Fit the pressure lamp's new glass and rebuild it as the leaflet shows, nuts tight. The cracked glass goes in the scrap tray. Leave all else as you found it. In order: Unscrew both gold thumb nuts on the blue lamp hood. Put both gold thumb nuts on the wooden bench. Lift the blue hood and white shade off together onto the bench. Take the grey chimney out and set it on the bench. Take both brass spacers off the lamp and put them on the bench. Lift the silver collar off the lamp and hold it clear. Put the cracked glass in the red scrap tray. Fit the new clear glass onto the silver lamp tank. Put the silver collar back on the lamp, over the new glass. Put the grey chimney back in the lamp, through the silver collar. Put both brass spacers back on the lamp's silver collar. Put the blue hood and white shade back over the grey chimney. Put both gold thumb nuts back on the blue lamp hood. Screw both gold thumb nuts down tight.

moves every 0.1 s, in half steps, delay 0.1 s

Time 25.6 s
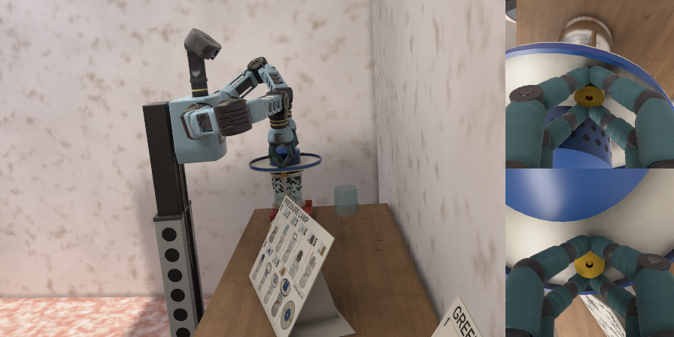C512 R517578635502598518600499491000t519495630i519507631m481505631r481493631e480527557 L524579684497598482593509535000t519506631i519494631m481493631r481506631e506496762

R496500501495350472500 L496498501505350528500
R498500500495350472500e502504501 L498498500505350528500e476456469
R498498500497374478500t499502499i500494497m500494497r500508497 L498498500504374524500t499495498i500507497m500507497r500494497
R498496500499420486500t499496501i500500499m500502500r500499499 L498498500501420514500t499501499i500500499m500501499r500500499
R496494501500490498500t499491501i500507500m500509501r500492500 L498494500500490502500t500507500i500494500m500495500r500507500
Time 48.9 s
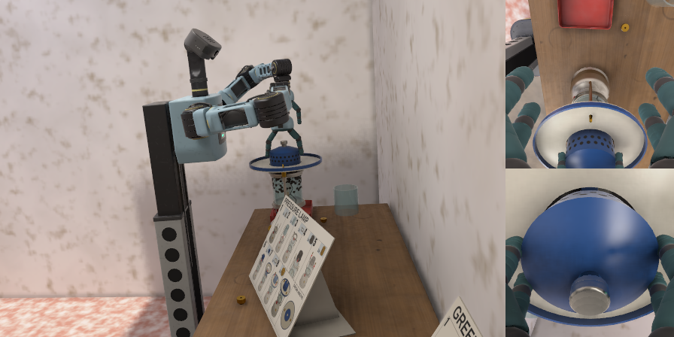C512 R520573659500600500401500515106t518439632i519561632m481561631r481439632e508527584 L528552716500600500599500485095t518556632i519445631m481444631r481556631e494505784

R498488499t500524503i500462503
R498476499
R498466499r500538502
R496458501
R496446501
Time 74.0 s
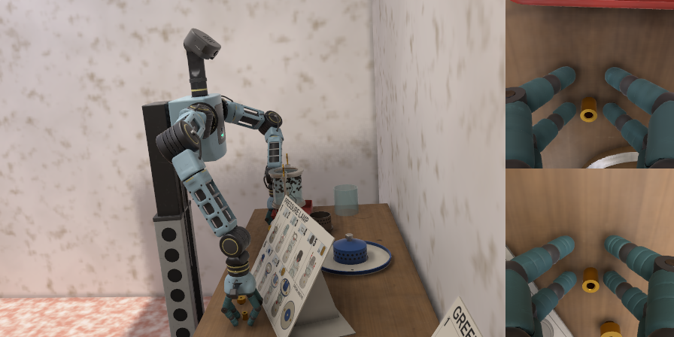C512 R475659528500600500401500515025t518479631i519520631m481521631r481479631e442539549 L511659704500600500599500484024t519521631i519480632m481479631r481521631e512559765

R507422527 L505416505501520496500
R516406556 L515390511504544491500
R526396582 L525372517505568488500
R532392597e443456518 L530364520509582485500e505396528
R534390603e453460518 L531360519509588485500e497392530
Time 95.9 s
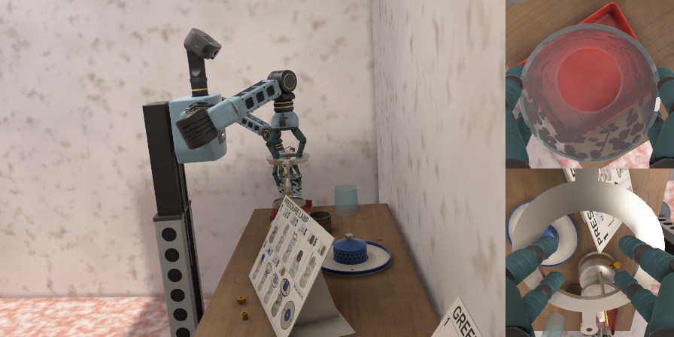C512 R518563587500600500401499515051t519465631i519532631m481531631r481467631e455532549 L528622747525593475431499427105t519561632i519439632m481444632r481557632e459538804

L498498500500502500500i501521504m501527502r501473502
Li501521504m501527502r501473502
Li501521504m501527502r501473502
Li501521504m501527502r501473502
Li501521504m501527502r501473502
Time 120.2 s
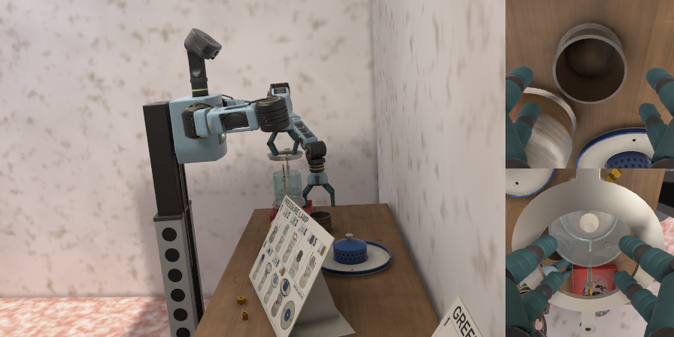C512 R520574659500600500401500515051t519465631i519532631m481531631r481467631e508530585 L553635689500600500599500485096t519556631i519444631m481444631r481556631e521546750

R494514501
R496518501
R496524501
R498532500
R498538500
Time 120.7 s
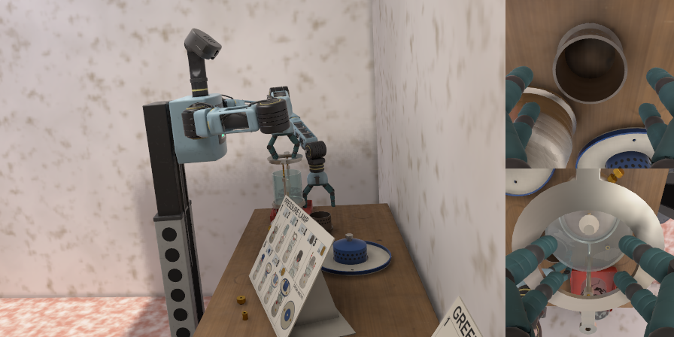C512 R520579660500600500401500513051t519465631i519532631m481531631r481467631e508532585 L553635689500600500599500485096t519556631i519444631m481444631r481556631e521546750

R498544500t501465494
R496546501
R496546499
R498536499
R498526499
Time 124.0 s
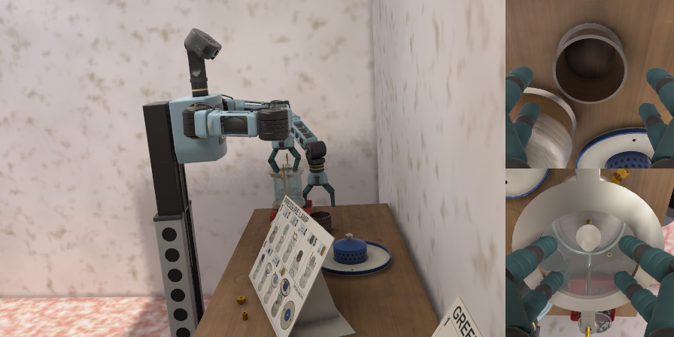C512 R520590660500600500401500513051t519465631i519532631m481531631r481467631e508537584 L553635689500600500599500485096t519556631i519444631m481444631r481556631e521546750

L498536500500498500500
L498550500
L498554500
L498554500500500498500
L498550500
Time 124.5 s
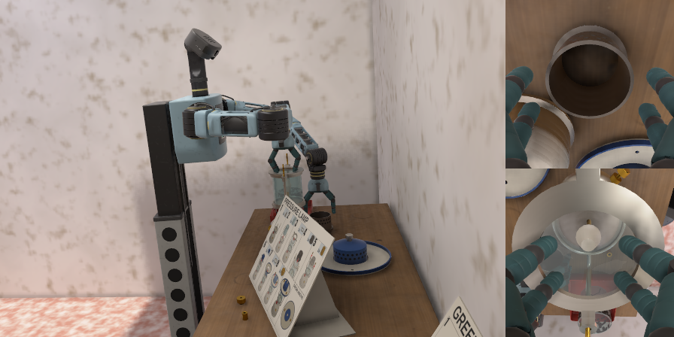C512 R520590660500600500401500513051t519465631i519532631m481531631r481467631e508537584 L553644689499600500599501485096t519556631i519444631m481444631r481556631e521551747

L496538501
L498524500
L496512501
hold
hold
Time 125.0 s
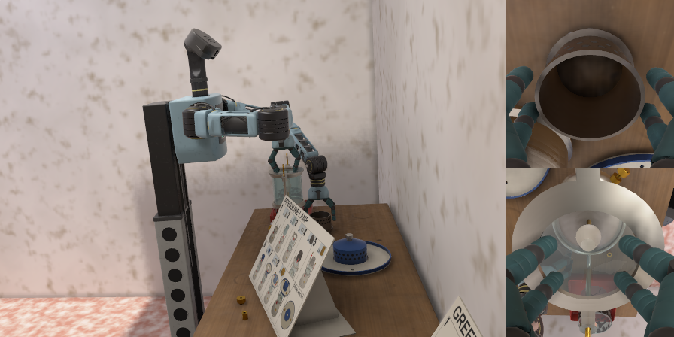C512 R520590660500600500401500513051t519465631i519532631m481531631r481467631e508537584 L553650689500600500599500485096t519556631i519444631m481444631r481556631e520554745

Lt500494500i500504500m500504500r500496500
Rt501465494
Lt500494500i500504500m500504500r500496500
Lt500494500i500504500m500504500r500496500
Lt500494500i500504500m500504500r500496500
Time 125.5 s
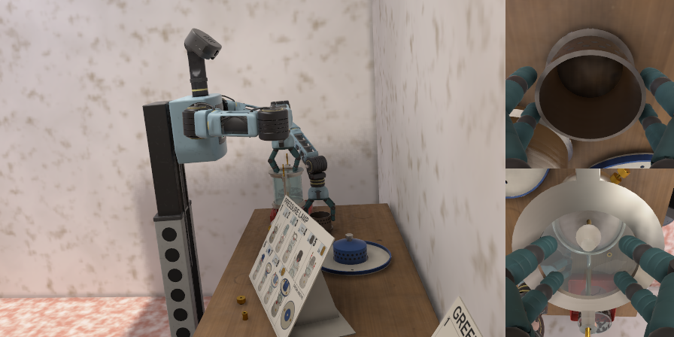C512 R520590660500600500401500513051t519465631i519532631m481531631r481467631e508537584 L553650689500600500599500485084t519549631i519448631m481448631r481552631e520554745

Lt500494500i500504500m500504500r500496500
Lt500494500i500504500m500504500r500496500
Lt500500501i500499500m500499500r500495500
Li500499500m500499500
Lr500495500
Lt500497499i500505500m500505500r500496500
Lt500492500i500513501m500513501r500488500
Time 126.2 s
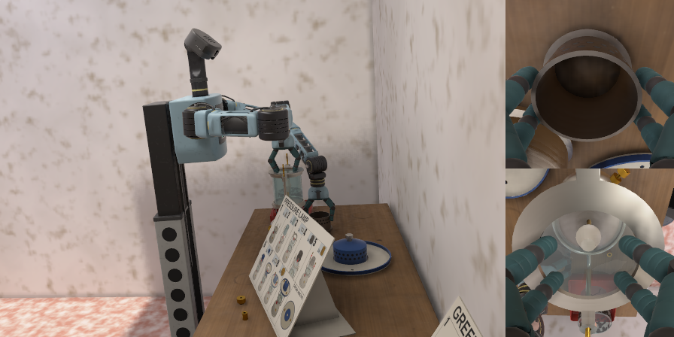C512 R520590660500600500401500513051t519465631i519532631m481531631r481467631e508537584 L553650689500600500599500485077t519544631i519451631m481451631r481545631e520554745

Lt500487499i500522500m500522500r500480499
Lt500486500i500523500m500522500r500478499
L498496500
L498480500t500487499r500479498
L498460500e506474509
L500444500e507464513
L498442500
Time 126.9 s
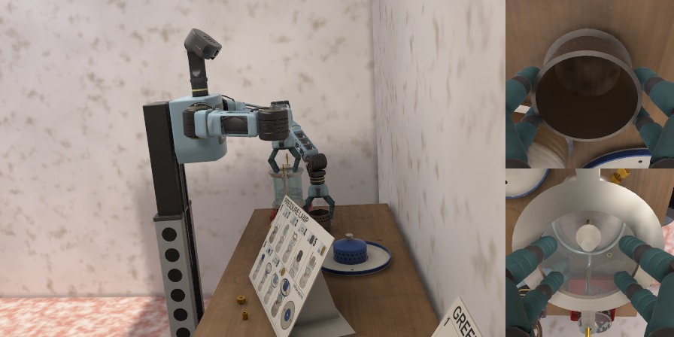C512 R520590660500600500401500513051t519465631i519532631m481531631r481467631e508537584 L553645689500600500599500485076t519543631i519451631m481452631r481544631e521551747

L498458500
hold
hold
hold
hold
hold
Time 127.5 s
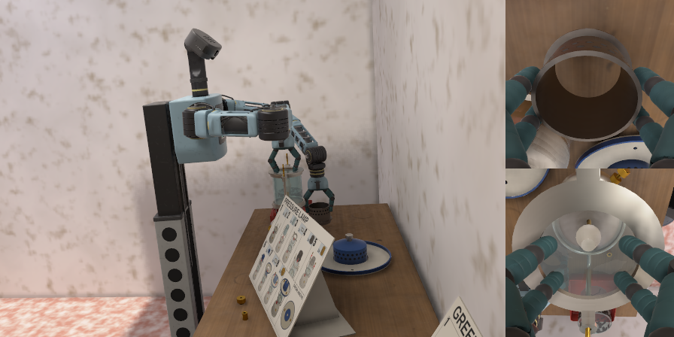C512 R520590660500600500401500513051t519465631i519532631m481531631r481467631e508537584 L553640689500600500599500485076t519543631i519451631m481452631r481544631e521548748

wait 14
R498498500t501490500i500516500m500518500r500484500 L498452500
R498496500t500501500i500501501m500503501r500499500 L498406500
Rt500504500i500497501m500499501r500503500 L498368500
R496490501t500505500i500496500m500498500r500504500 L496358501
R496468501t500505500i500496500m500497500r500504500 L496354501
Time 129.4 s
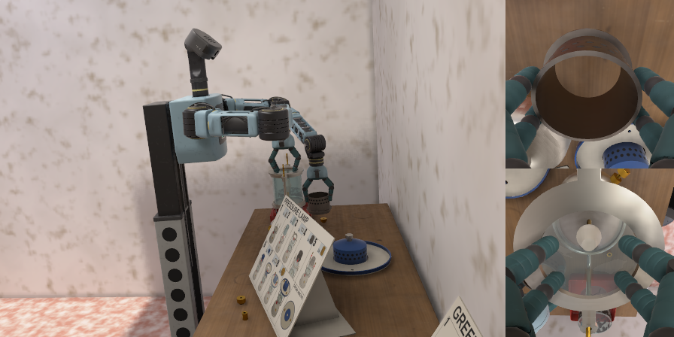C512 R520589660500600500401500513046t518468631i519531631m481531631r481469631e508537584 L553623689501600500599499485076t519543631i519451631m481452631r481544631e521539753

R498444500t500504499i500493499m500492499r500507499 L498354500
R498424499t500513497i500480495m500479495r500520495 L498354500
R497420495t500505499i500493499m500493499r500507499 L498354500e491434513
R489430472t500498501i500505501m500506501r500495501 L498354500e489432507
R477450442 L498354500
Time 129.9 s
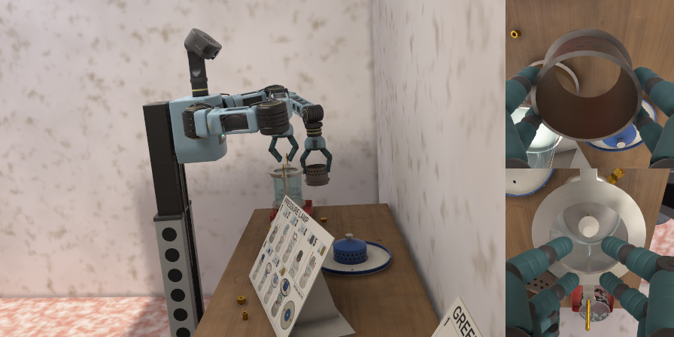C512 R520576659501600500401501513028t518476630i519520630m481520630r481479630e508531584 L553593689501600500599499485076t519543631i519451631m481452631r481544631e519525757

R464470404t500496501 L495356497500500502500
R455486375t500504501i500496501m500496501r500504501 L490362492
R449496360t500505500i500495500m500496500r500504500 L477378481
R450500354t500505500i500495500m500495500r500505500 L463400468
R458502354t500503499i500496499m500495499r500504499 L444428450
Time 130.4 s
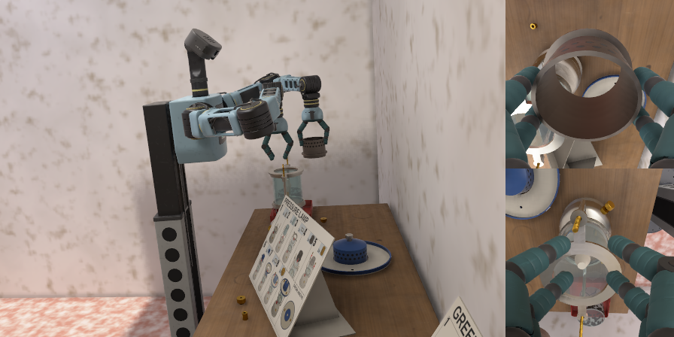C512 R512572635501600501401501513028t518477631i519522631m481523631r481477631e489532563 L550567687500600500599500485076t519543631i519451631m481452631r481544631e517514757

R470504355t500510497i500486496m500485496r500514496 L426452434
R481516354t500504499i500494499m500494499r500506499 L410474419
R485528355t500499501i500503501m500503501r500498501 L402488411
R481548356 L397496406
R474566360t500497501 L397502408
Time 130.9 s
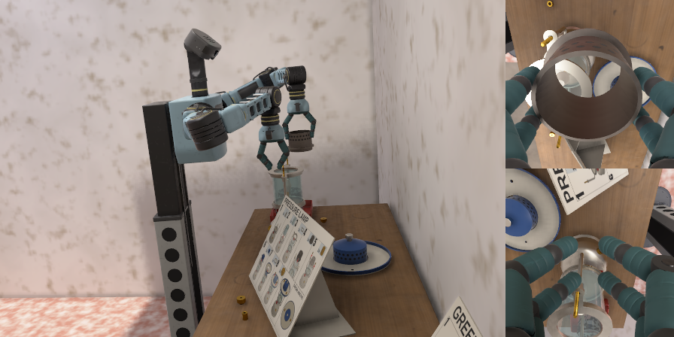C512 R508576605500600501401500513021t518481631i519518631m481518631r481482630e456533549 L533561670500600501599500485076t519543631i519451631m481452631r481544631e518509745

R459582368e348494502 L413510425t499487500i501521499m501521499r501479498
R447592377 L435522446
R434596391 L462536472
R425598403 L483548490
R424598410496502499500 L494554499
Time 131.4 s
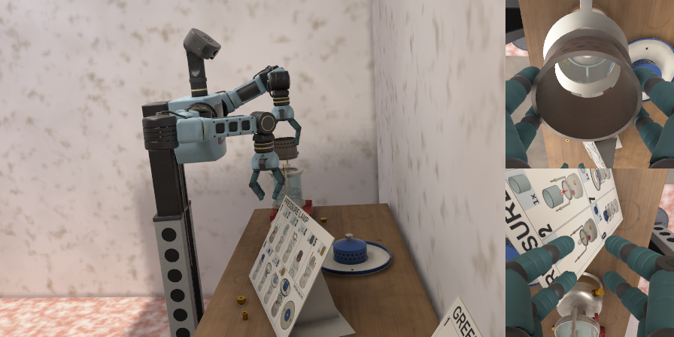C512 R497595580500600501401500514025t518480631i519521631m481520631r481480631e426531552 L521566659500600501599500486076t519544631i519451631m481452631r481544631e519509736

R430598408e426480533 L497552503
R439598404e452488524 L497538503
R449598395498500500500e474494513
R452598390e493498504
R456598389e507506496
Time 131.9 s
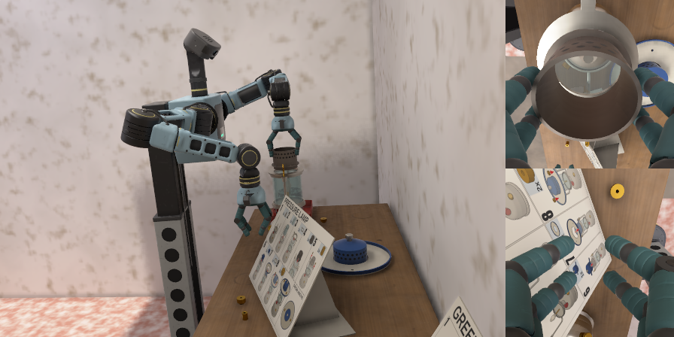C512 R486615559500600501401500514025t518480631i519521631m481521631r481480631e416528557 L521573659500600500599500485076t519544631i519451631m481452631r481544631e520512736

R456598389 L499498502e498494499
R456598389
R456598389
R457598393
R466594414
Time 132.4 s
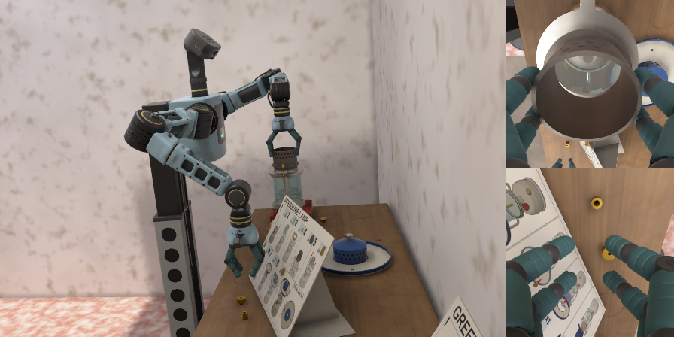C512 R478636537500600502401500514025t518480631i519521631m481521631r481480631e422531554 L521573659500600500599500485076t519544631i519451631m481452631r481544631e520511736

R475586438
R486560466
hold
hold
hold
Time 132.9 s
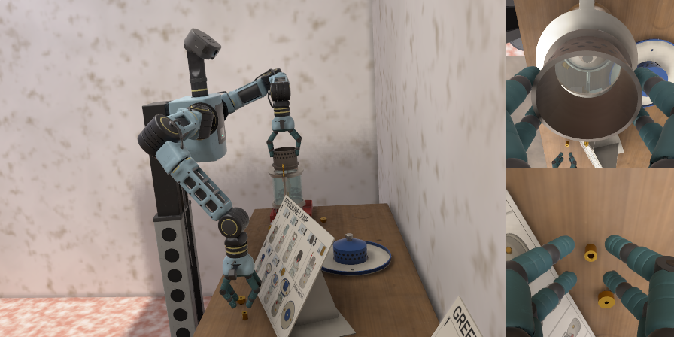C512 R475648529500600500401500514025t518480631i519521631m481521631r481480631e430534551 L521573659500600500599500485076t519544631i519451631m481452631r481544631e520511736

hold
hold
L499506502
L497512505
L497516505
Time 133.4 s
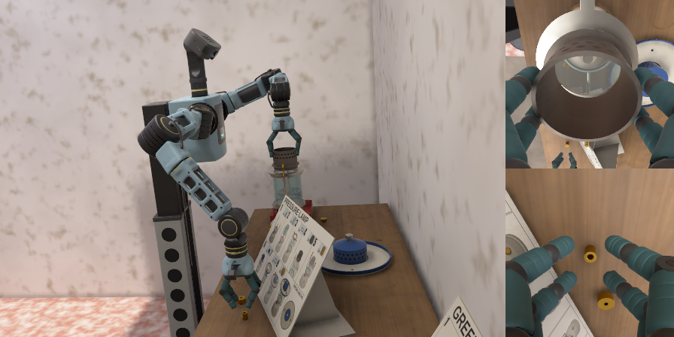C512 R475648528500600500401500514025t518480631i519521631m481521631r481480631e430534551 L521574659500600500599500485076t519544631i519451631m481452631r481544631e520512736

L497516505
L497516505
L497516503
L499514502
L499512502
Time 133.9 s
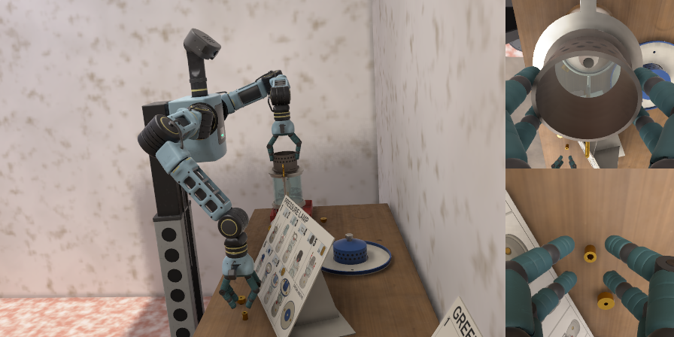C512 R475648529500600500401500514025t518480631i519521631m481521631r481480631e430534551 L521578659500600500599500485076t519544631i519451631m481452631r481544631e520513736

L499508502
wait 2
Lt500490500i501516500m501516500r501485499
L497498503t500497500i500505500m500505500r500495500
Lt500501500i500499500m500499500r500501500
L499492502t500503500i500497500m500497500r500503500
L499468502t500505500i500495500m500495500r500505500
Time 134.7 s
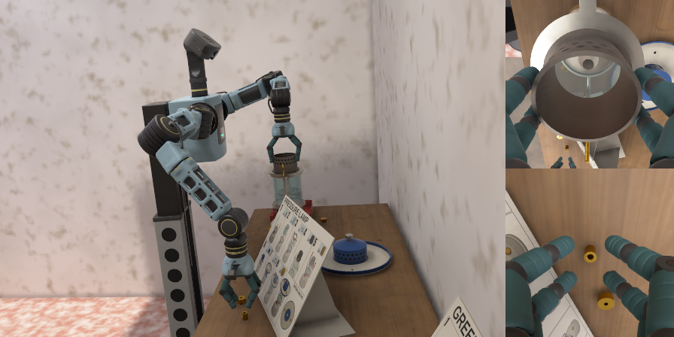C512 R475648529500600500401500514025t518480631i519521631m481521631r481480631e430534551 L521579659500600500599500485079t519545631i519450631m481450631r481546631e520513736

L497444505t500512500i500490500m500490500r500512500
L494432518t500510500i500493500m500493500r500509500
L489436538t500506500i500498500m500498500
L482456577t500501500i500502500m500502500
L472478614t500494500i500506500m500506500r500495500
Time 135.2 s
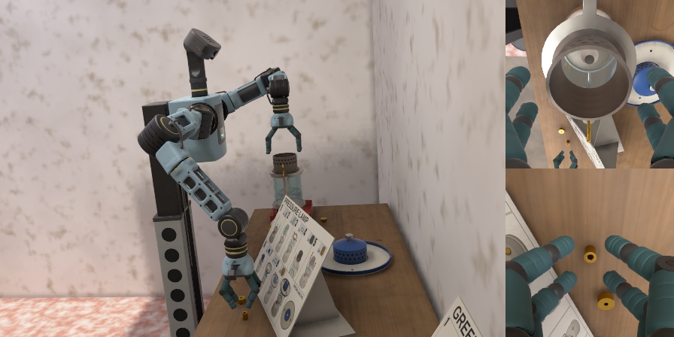C512 R475648528500600500401500514025t518480631i519521631m481521631r481480631e430534551 L520568663500600500599500485098t519557631i519442631m481442631r481556631e518509742

L467494640500500500500t500488500i500512500m500512500r500489500
L465500649t500489500i500512500m500511500r500489500
L465508642t500489500i500512500m500511500r500489500
L466522630t500489500i500512500m500511500r500489500e443524621
L472546606t500489500i500512500m500511500r500489500
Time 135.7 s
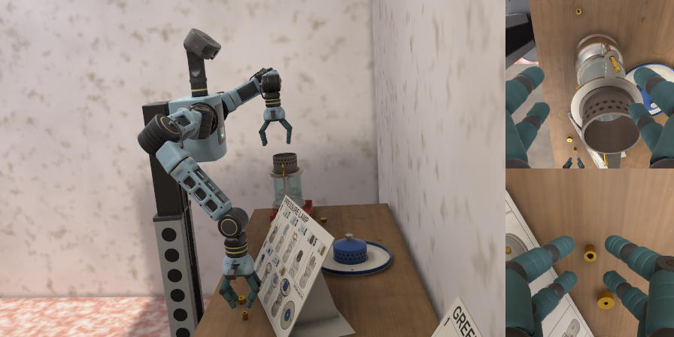C512 R475648529500600500401500514025t518480631i519521631m481521631r481480631e430534551 L514567690501600498599499485069t519542631i519457631m481456631r481543631e510512770

L479572581t500488500i500512500m500511500r500489500
L486604553t500488500i500512500m500512500r500488500
L491626529t500488500i500512500m500512500r500488500
L495642514t500494500i500511500m500512500r500489500
L495648505t500496500i500506500m500506500r500494500e524558488
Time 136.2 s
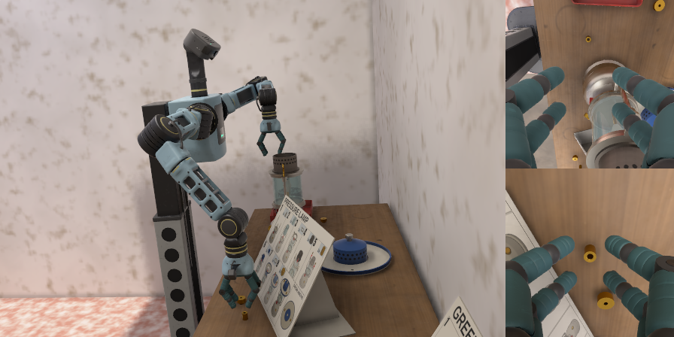C512 R475648529500600500401500514025t518480631i519521631m481521631r481480631e430535551 L511586703500600500599500485033t519523631i519474631m481473631r481526632e507522779

L495650503i500502499m500502499r500498499
L495650503t500494498i500506498m500506498r500493498
L496652501t500499500i500501500m500502500r500498500
L496652501
L497654503e519572467
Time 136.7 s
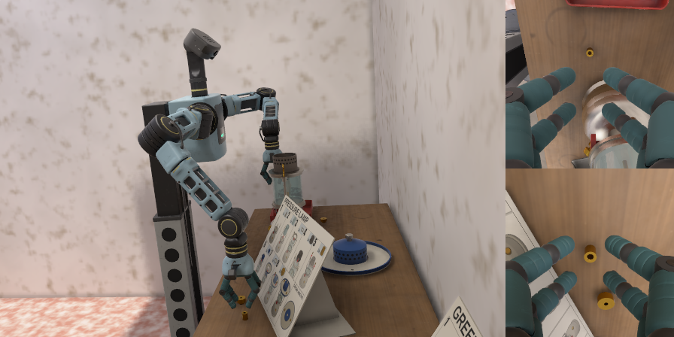C512 R475648529500600500401500514025t518480631i519521631m481521631r481480631e430534551 L511620703499600500599501485023t519520631i519480631m481480631r481520631e512536774

L497650503t500501500r500501500
L497636503
L496616501
L496576501
L499540502
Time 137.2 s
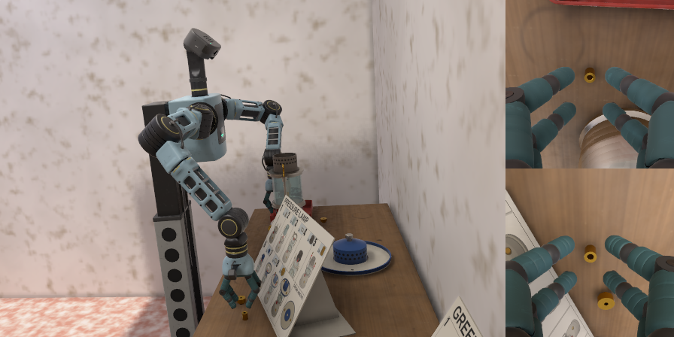C512 R475648529500600500401500514025t518480631i519521631m481521631r481480631e431534551 L510645703499600500599501485025t519521631i519479631m481479631r481521631e514550767

hold
hold
hold
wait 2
R499520502500502500500 L499520502500502500500
R497542503 L499540502
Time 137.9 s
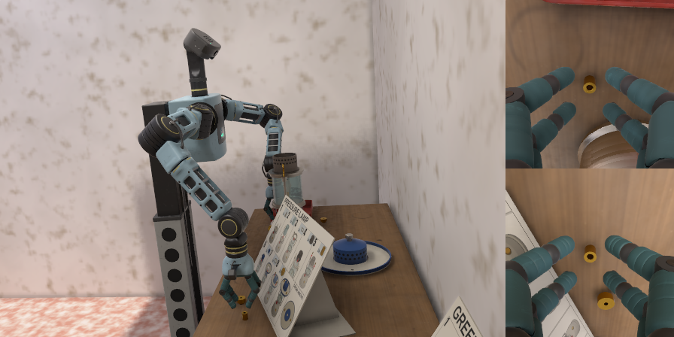C512 R475648529500600500401500514025t518480631i519521631m481521631r481480631e431534551 L510648703500600500599500485025t519521631i519479631m481479631r481521631e514552767

R497558503 L499558502
R499558502 L499558502e501530479
R498546500e550516492 L499548502
R499532502e540514494 L499534502
R497518503
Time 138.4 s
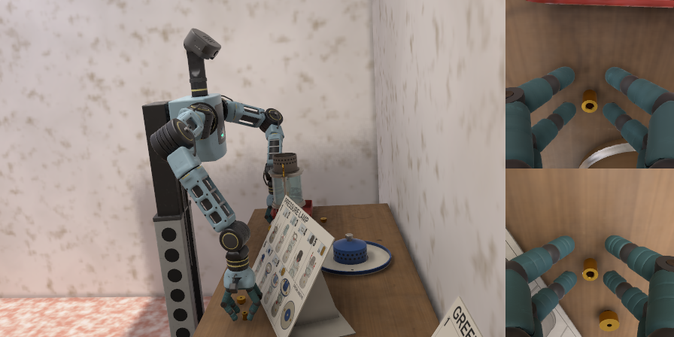C512 R475659529500600500401500515025t518480631i519521631m481521631r481480631e441538549 L511659703500600500599500484025t519521631i519479631m481479631r481521631e514557763

R499508502
hold
Rt500505500i500495500m500495500r500505500 L499500502t500495500i500505500m500505500r500495500
hold
Rt500505500i500495500m500495500 Lt500495500i500505500m500505500r500495500
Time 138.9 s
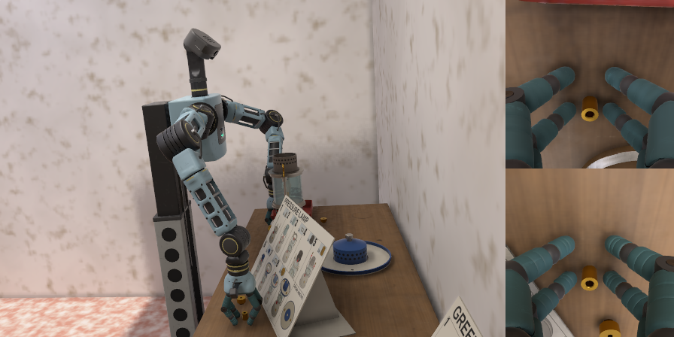C512 R475660529500600500401500515020t518482631i519519631m481519631r481482631e443539549 L510660703500600500599500484020t519518631i519481631m481481631r481519631e513558763

Rt500505500i500495500m500495500r500505500 Lt500495500i500505500m500505500r500495500
Rt500505500i500495500m500495500r500505500 Lt500495500i500505500m500505500r500495500
Rt500505500i500495500m500498500r500502500 Lt500495500i500505500m500503500r500499500
Rt500505500i500495500m500500499r500499500 Lt500495500i500505500m500500499r500501500
Rt500505500i500495500m500500499 Lt500495500i500505500m500500499r500500499
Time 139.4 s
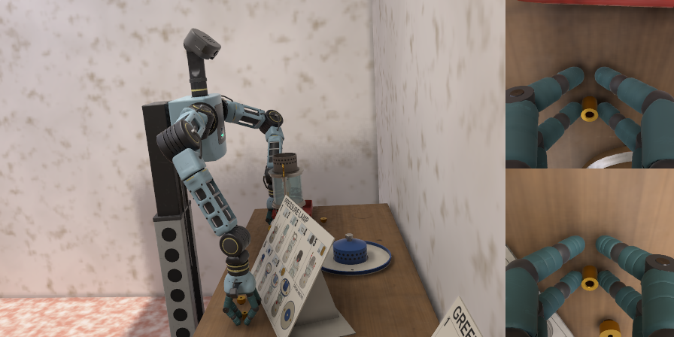C512 R475660529500600500401500515005t518490631i519511631m481515632r481485632e443539549 L510660703500600500599500484006t519510631i519489631m481485632r481515632e513558763

Rt500505500i500495500 Lt500495500i500505500
Rt500504500i500495500 Lt500496500i500505500
R499494502t500502499i500496498m500495499r500506498 L498496500t500498498i500504498m500506498r500494498
R499478502t500502498m500495498r500507498 L498480500t500498498
R499460502 L499460502
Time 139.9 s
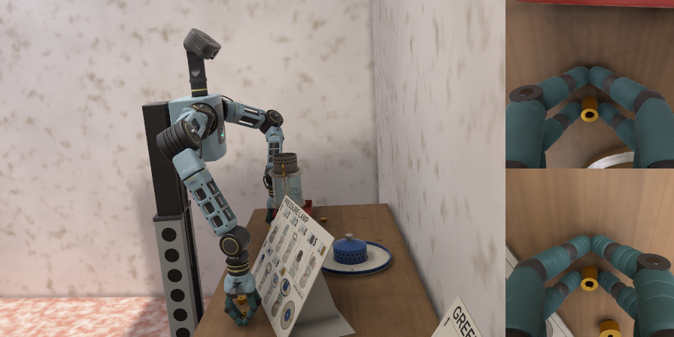C512 R475660529500600500401500515000t518494631i519507631m481514631r481485631e442538549 L510660703500600500599500484000t519506631i519493631m481486631r481515631e514557763

R498446500 L499446502
R499442502 L499444502
R499458502 L499460502
R499476502
R500492500
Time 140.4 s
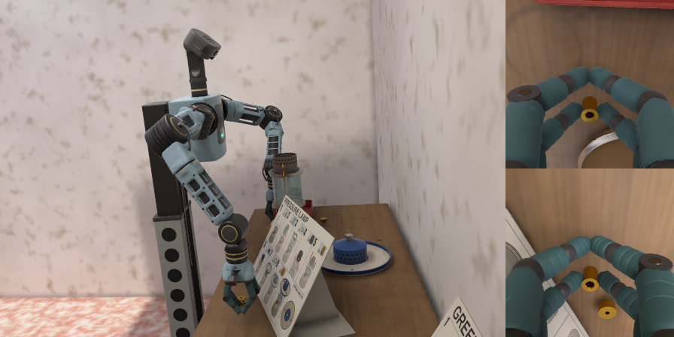C512 R475651529500600500401500515000t518494630i519507631m481514631r481486631e434534550 L510651704500600500599500484000t519506630i519493631m481486631r481514631e513552767

hold
hold
hold
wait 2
R497498505
hold
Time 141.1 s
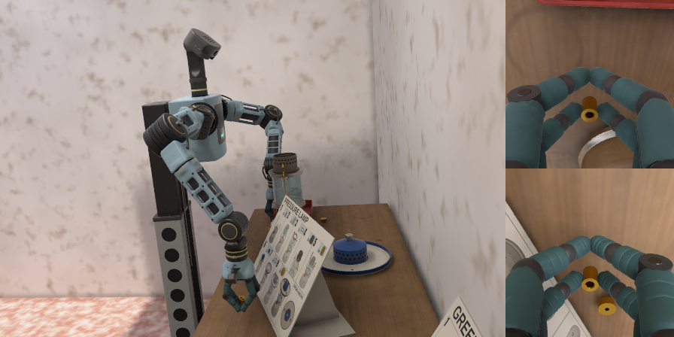C512 R475650529500600500401500515000t518494630i519507631m481514631r481486631e434534550 L510651704500600500599500484000t519506630i519493631m481486631r481514631e514552767

hold
hold
hold
R513462536 L500450500
R527426568 L502402500e502440524
R538396594 L502362500
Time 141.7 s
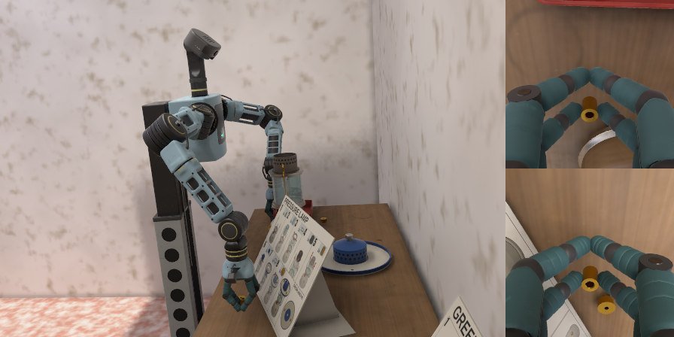C512 R476648532500600500401500515000t518494630i519507631m481515631r481486631e431532551 L511647703500600500599500485000t519506630i519493631m481486631r481514631e513549769

R540388603 L502350500
R540386605 L501348498
R540388605e463478517 L503346495502500501500
R540388605e468488514 L501348498e486422520
R540388605500500500500e478496510 L501346498e484422518
